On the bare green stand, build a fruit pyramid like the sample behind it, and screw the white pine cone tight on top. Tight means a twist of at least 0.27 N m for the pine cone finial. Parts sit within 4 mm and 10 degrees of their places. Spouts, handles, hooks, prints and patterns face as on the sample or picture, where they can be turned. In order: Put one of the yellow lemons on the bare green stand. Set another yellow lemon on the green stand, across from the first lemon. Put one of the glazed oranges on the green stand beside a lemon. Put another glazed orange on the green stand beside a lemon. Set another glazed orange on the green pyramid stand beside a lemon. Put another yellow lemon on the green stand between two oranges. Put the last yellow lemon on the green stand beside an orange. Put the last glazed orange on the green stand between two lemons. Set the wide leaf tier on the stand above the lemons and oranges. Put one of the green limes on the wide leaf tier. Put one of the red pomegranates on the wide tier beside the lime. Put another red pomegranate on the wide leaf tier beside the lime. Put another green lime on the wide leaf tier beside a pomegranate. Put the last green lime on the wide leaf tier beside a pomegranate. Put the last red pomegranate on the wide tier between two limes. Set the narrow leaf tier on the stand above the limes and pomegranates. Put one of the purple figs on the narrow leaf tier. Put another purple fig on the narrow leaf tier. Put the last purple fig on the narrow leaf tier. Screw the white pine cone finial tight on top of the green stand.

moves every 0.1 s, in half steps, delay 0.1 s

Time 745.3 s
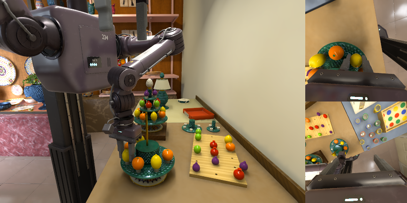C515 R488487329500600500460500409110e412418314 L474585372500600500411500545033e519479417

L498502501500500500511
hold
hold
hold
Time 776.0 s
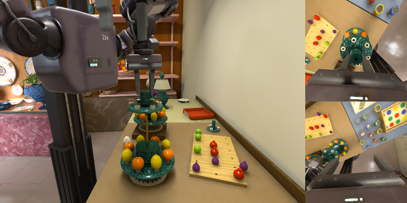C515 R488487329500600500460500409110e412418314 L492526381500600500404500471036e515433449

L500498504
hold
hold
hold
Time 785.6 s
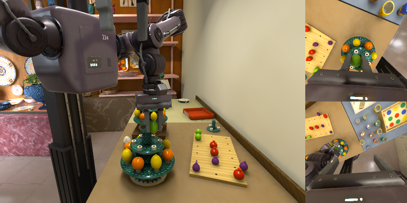C515 R488487329500600500460500409110e412418314 L499556369500600500402500481030e524458433

hold
hold
L498498504
hold
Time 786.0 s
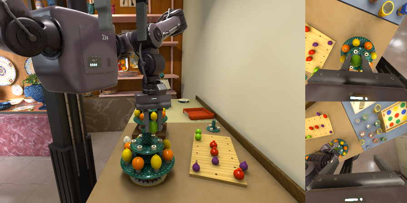C515 R487487328500600500460500409110e412418314 L499556369500600500402500481030e524458432

hold
hold
hold
L499516503
L499536503
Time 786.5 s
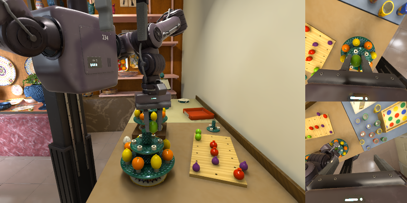C515 R488487328500600500460500409110e412418314 L499556369500600500402500481030e524458433

L499544503
L499544503
L501534502
L499522503
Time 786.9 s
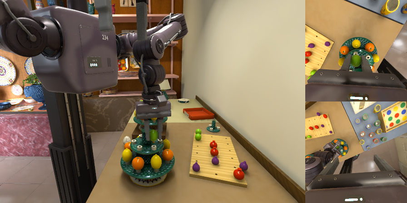C515 R488487328500600500460500409110e412418314 L499565369500600501402500481030e524463430

L498516504
L498516504
L499510503
hold
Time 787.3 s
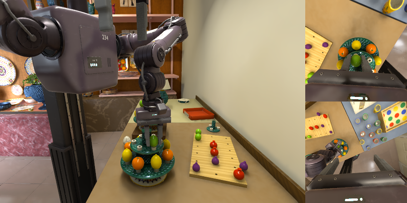C515 R488487328500600500460500409110e412418314 L499570369500600500402500481030e525466430

hold
L499502503500498500510
hold
hold
hold
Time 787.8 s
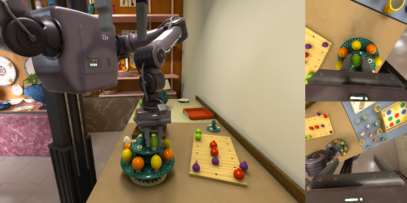C515 R488487328500600500460500409110e412418314 L499570369500600500402500480034e525467429

hold
hold
hold
hold
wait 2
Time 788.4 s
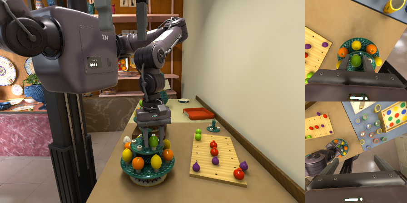C515 R488487328500600500460500409110e412418314 L499570369500600500402500480040e525467429

hold
L501500506
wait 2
L499498503
hold
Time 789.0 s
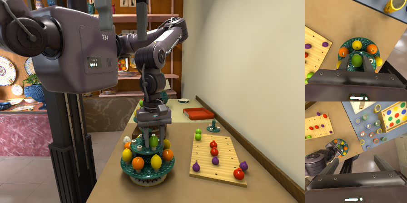C515 R488487328500600500460500409110e412418314 L499570370500600500402500480040e525467430

L498494501
L498474501e498480504
L504450502e497466511
L526440500497502499500e501464525
L552446496493502500500e506470536
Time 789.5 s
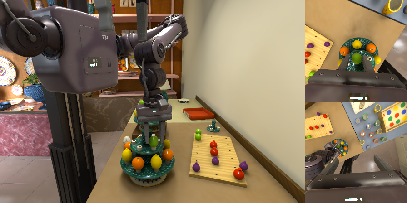C515 R488487328500600500460500409110e412418314 L500565369500600500402500480040e524463431

L580466496493502500500e508484535
L598490496493504500500e509498530
L606512496492502498500e510510524
L601526497492502498513e510518517
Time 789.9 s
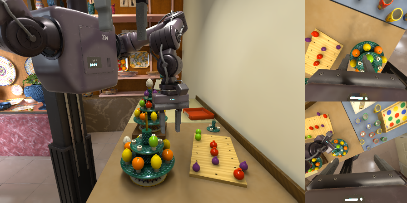C515 R488487329500600500460500409110e412418314 L516557368501600495402500482040e526459439

L598536499492502498500e510528508
L596542500492502498500e508532502
L593548502492502498500e507536496
L591552503491502496500e505540490
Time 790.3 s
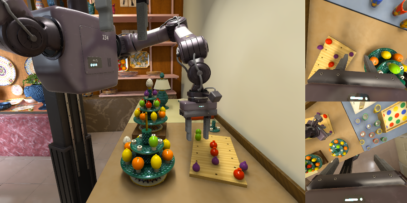C515 R488487328500600500460500409110e412418314 L536564367501600490401499484050e528464442

L589556504492502498500
L588556505492502498500
L588554505493502497500
L585550504493502497500
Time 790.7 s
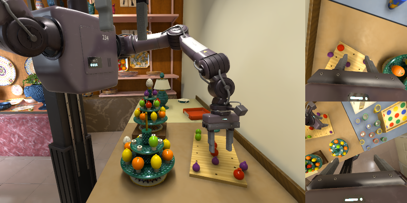C515 R488487329500600500460500409110e412418314 L559577367502599484401499486053e529473440

L569536505493502497500
L548522506
L524510504497500499500
hold
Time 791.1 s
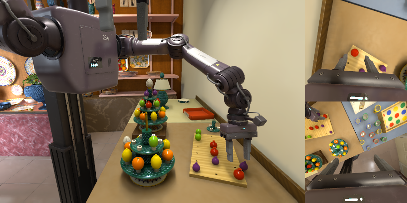C515 R488487328500600500460500409110e412418314 L575586368503598480401500487053e528483434

hold
L497496502
hold
hold
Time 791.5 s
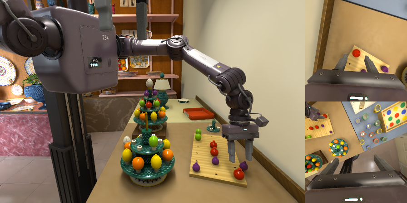C515 R488487329500600500460500409110e412418314 L576587368503598479401500487053e528484434

hold
L495498503
hold
hold
hold
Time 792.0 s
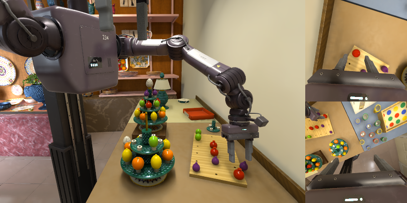C515 R488487329500600500460500409110e412418314 L576587368503598479401500487053e528483434

L497514502e495530489
L497534502e489548486
L495556503
L497564502
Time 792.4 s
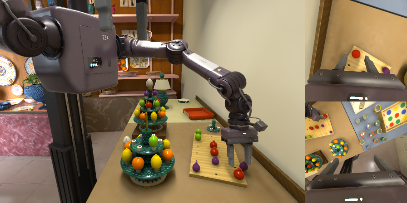C515 R488487329500600500460500409110e412418314 L575592368503598479401500487053e527488433

L497554502
L497534502
L498516504
hold
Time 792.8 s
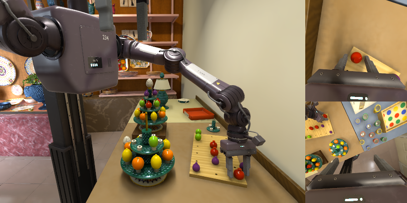C515 R488487328500600500460500409110e412418314 L575603368502598480401500487053e523498428

hold
L496496505500500500460
L496496505500500500460
L496498505500500500460
hold
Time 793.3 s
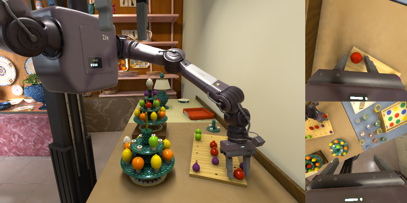C515 R488487329500600500460500409110e412418314 L575603368502598479401500487053e523498428

L497498502500500500460
L497496502500500500464
hold
L496498505
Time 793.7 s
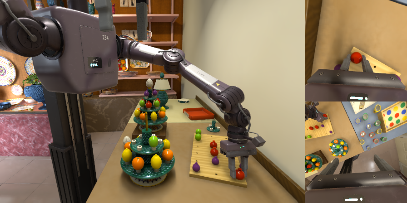C515 R488487329500600500460500409110e412418314 L575603367502598480401500487033e522498427

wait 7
L496498505
hold
hold
L496476505
L490456506500502500500
